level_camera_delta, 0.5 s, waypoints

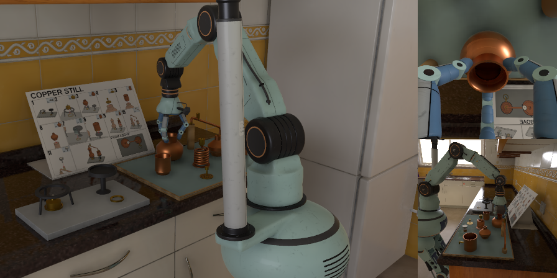R -125 537 1653, 0 100 1, -97 0 -25, 47, tips 0 -31 146, 28 17 146, -27 16 146. Base. Camera 630, 1 31 95, 100 -3 0

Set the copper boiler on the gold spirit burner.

R482438472500500500485t500524490i473482486m526485487 B500500500
